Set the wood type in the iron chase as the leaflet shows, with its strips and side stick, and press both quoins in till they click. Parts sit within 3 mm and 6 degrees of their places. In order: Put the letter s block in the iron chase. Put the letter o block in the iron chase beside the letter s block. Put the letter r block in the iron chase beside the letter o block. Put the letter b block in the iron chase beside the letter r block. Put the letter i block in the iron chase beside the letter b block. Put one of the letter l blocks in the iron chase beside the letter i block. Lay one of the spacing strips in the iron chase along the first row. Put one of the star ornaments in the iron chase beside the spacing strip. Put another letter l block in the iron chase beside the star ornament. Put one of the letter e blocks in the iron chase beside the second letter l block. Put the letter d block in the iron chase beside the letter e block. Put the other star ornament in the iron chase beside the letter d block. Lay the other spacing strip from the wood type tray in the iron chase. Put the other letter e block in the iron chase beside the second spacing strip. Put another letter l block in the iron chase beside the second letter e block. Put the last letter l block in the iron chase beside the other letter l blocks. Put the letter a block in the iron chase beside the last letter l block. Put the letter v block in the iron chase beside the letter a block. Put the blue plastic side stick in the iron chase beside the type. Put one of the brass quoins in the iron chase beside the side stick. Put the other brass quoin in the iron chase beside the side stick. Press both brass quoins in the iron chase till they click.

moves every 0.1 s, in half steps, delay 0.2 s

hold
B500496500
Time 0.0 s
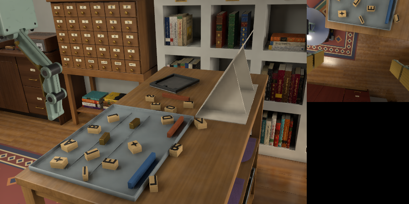C524 R427560388500600500591500458176e359389433

B500486500
B500481500
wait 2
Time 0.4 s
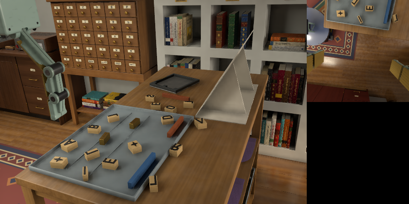C524 R430560387501600500591499458176e361389432

hold
hold
hold
hold
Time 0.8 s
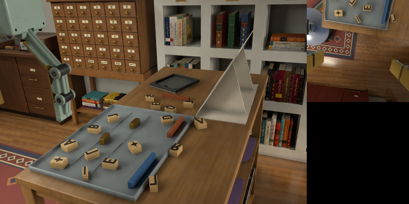C524 R432560386500600500591500458176e364389430

hold
R505494514500500500460
R511490535500500500460
R524496568500500500460
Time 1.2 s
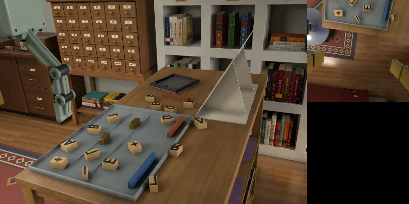C524 R432560386500600500591500458176e364389430

R533508595500498500460
R540516614500498500460
R541518622500500500460
R543518624502500500460
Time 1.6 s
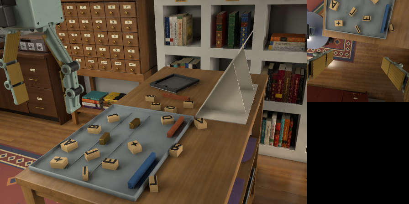C524 R437560402500600499591500459130e366388437

R543520626504498498460
R541522624504498498464
R541522624
R543524626
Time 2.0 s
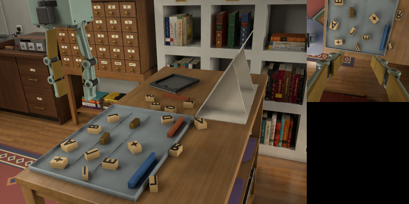C524 R446564429499600498591500459072e373389451

R543524624506498499500
R543526624
R543526624
R543526626
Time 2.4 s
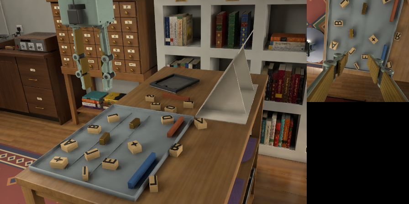C524 R454569455499600498592500460058e381392464

R541526624
R543528624504498496500
R543528624
R545530627
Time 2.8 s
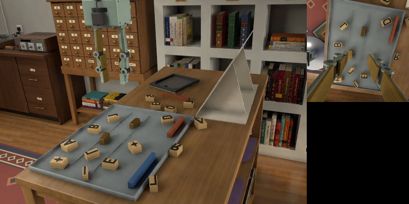C524 R462574478499600498592500460058e389397478

R543530626
R543530624506498499500
R543530624
R545532625
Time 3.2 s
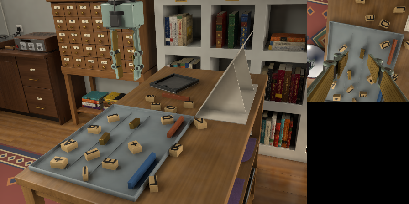C524 R472581508499600498592500461058e397404494

R543532626504498496500
R543534626
R541534622
R538530606
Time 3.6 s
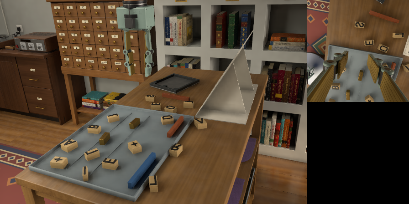C524 R480587534499600498592500462058e405414509

R530526585
R523520556
R515518536
R507512515
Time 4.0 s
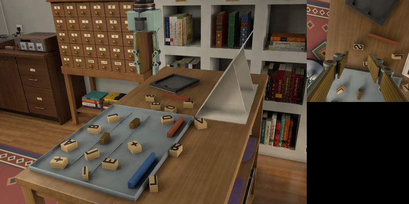C524 R487593555499600498592500462058e410425523

R504508504
hold
R502502498
hold
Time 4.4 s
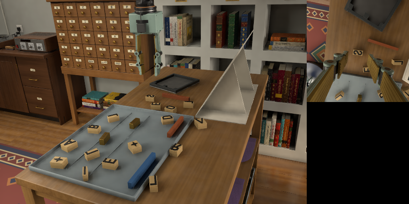C524 R488595558500600499592500462058e412428526

hold
R497540492
R493578483
R492594481
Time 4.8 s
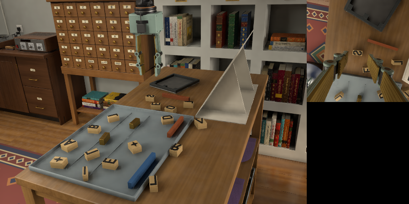C524 R489596558500600500592500462058e412427525

R492574483
R495542489
R500520498
hold
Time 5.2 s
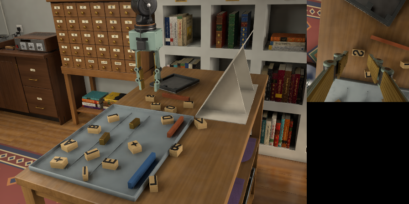C524 R487613554500600500592500462058e418436526

hold
hold
hold
R500514500
R498528498500498500495
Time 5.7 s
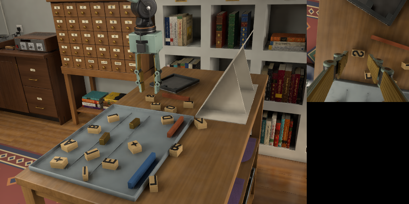C524 R487614554500600500592500462058e419437526

R500536498
R500532500500500500500
R500520500
R500510500500500500484
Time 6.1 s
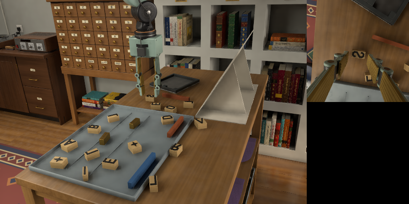C524 R487619554500600500593500463053e421440527

hold
R500500500
hold
hold
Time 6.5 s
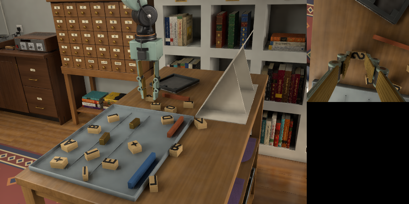C524 R487622554500600500593500463041e422442528

R500498500
R500494500
R500486500
R500476500
R500466500
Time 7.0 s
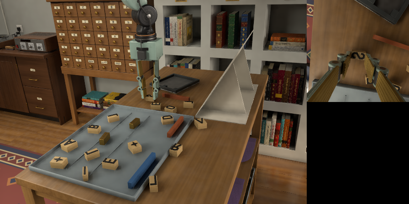C524 R487621554500600500593500463041e422442527

R502462502
R511464511500502500500
R526470526500506500500
R552478551500512502500
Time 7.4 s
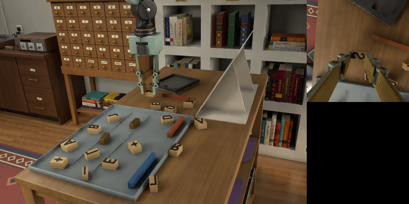C524 R487615554500600500593500463041e419437526

R576484573500516502500
R592490587500518500500
R596492593500518496500
R598496597503520494500
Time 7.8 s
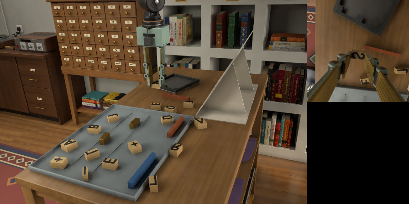C524 R497609564499600500589501455041e421442531

R598498595503520494500
R590502587503518494500
R583504580505516494500
R576506571505516492500
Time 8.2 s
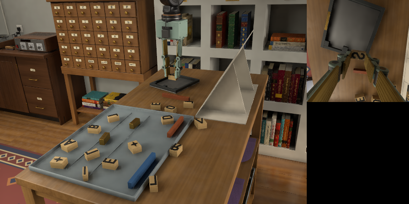C524 R514607581498600498583501444041e428462541

R567510562505514494500
R555512553502510496500
R541516540502506496500
R526518524502504496500
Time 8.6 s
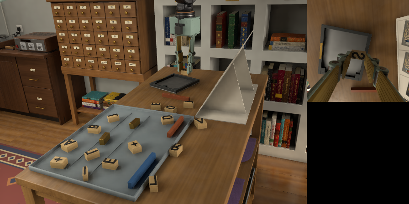C524 R532608599498600499575501434041e434486548

R513514511
R506508503
hold
hold
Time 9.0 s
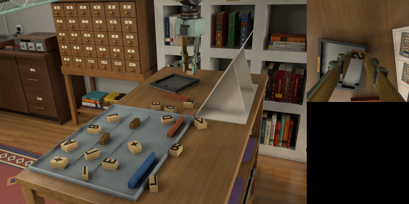C524 R538611605499600499573500431041e436501551

hold
R500512500500502500500
R500522500
R500528500
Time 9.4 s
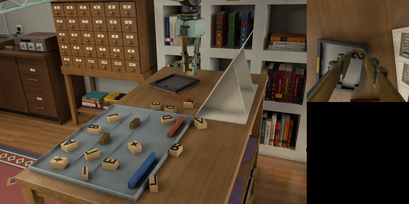C524 R538611604500600500573500431041e436500551

R500524500
R500526500
R500528500
R504520500
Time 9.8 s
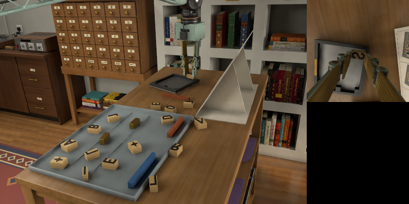C524 R538615604499600500572500431041e437503551

R506510501
R504506502
R504506502
hold
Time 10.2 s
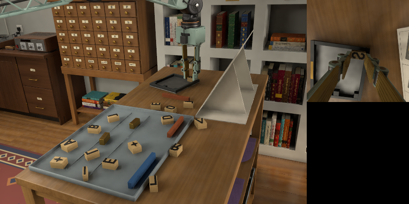C524 R538620604500600500572500431041e437507551

hold
R502502500500500498514
R502502500500500498506
hold
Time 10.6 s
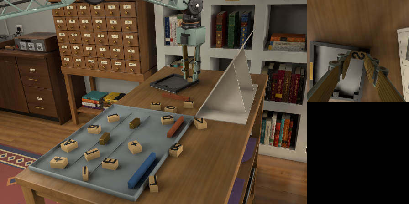C524 R539621605500600500572500431041e438509551

hold
hold
R498498500
R498494500
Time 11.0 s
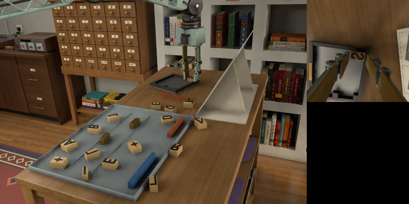C524 R539621605500600500572500431051e437508551

R500482500
R500470498
R495462484
R487460467500500502504
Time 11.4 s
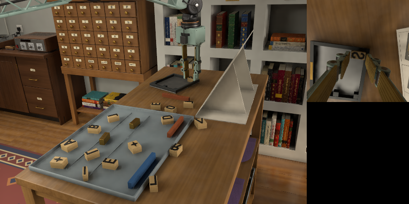C524 R539620605500600500572500431047e437506551

R477468442500498502500
R469478423500496502500
R463482404500496500500
R458484388500496502500
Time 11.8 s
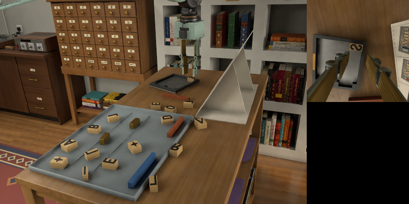C524 R536612598500600500573500431051e436491547

R451486375500496502500
R450490369498494502500
R450494369498494504500
R452498371497494506500
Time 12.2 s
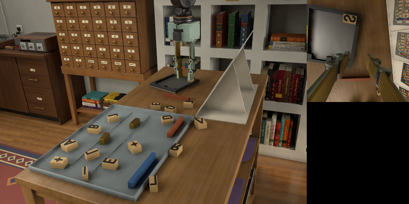C524 R528610575502600501575500434051e433465534

R452502369495496506500
R450504371496496504500
R455506381496494504500
R463510398
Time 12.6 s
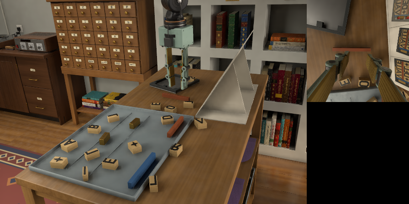C524 R517609547502600502577500437051e429449519

R473516423
R482520450498498504500
R490520473
R497516490
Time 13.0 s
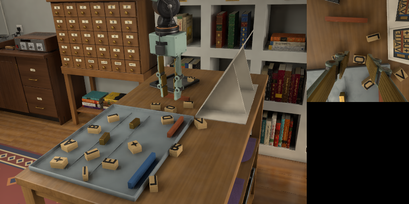C524 R509611526501600501579500439051e428441506

R500508498
R502502500
hold
hold
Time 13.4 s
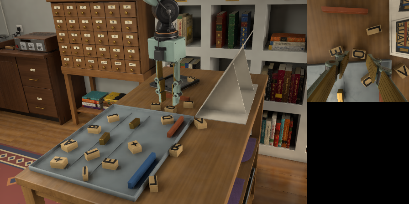C524 R507614522500600501580500439051e429442505

hold
R500514500
R502528498
R502536498
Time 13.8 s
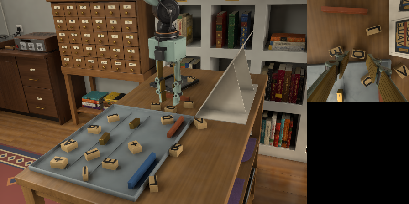C524 R508614522500600500580500439051e429443505

R500534500500498500500
R498522500
R500510500500500500486
hold
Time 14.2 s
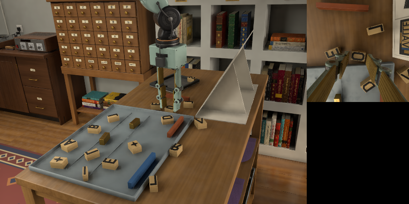C524 R508622522499600500580501440051e432447505

hold
hold
hold
R500500500
R500496500
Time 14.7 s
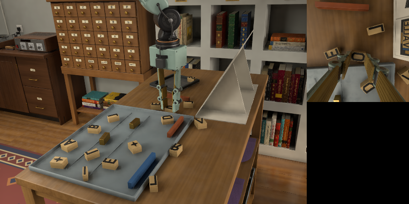C524 R508622522500600500580501440041e433448505

R500486500
R500474500
R500464500
R500460502
R505462514
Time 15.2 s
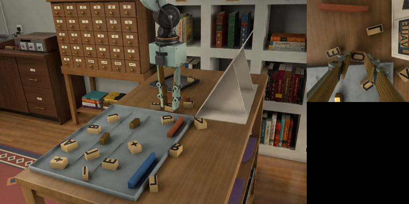C524 R508618522500600500580500440041e432446505

R511466533498502500500
R522474566
R531482595500504500500
R538488612500506500500
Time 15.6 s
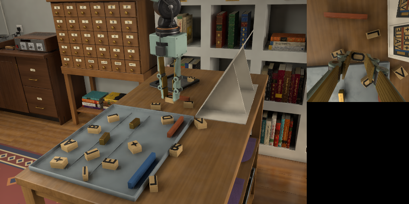C524 R509610526500600500579500439041e429442506

R539492620
R539496622502504498500
R541500622502506498500
R541502620502506496500
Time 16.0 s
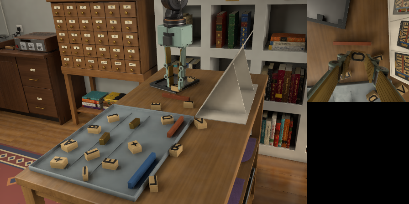C524 R517607550499600499577500437041e429449519

R541506622504506496500
R539508622504506496500
R539510618
R535514604502504496500
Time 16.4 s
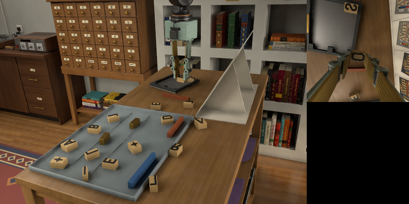C524 R525608576498600499574500433041e432463534

R529516583
R521520558504502496500
R513520535504502496500
R507518515
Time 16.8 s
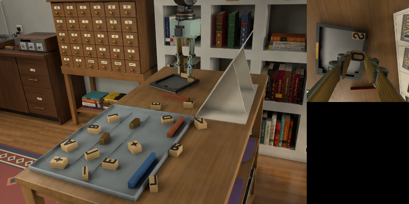C524 R531610596499600498573500431041e434482546

R504510504
R502504500
hold
hold
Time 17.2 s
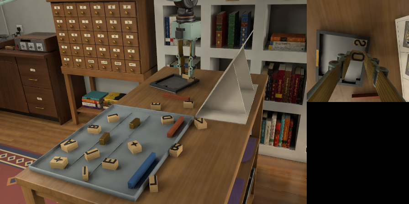C524 R533613599500600500572500431041e434487548

hold
R500514500
R502526502
R505534507
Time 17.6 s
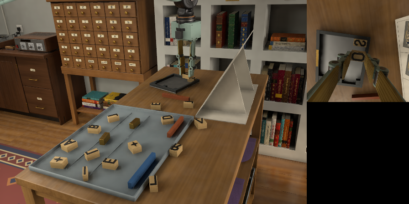C524 R533613599500600500572500431041e434487548

R509530509
R509520507
R510514505
R508504505
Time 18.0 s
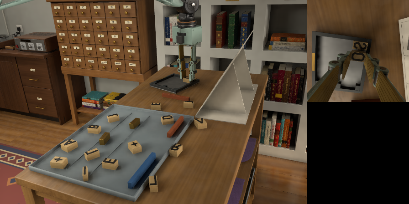C524 R534619600499600500572500431041e436494549

hold
R502504500
hold
hold
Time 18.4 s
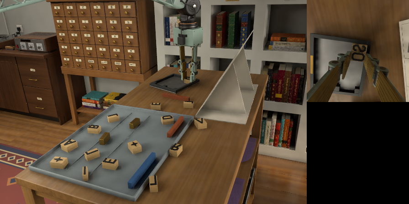C524 R535620601499600500572500431041e436497549

R502502500500500500514
R502502500500500500506
hold
hold
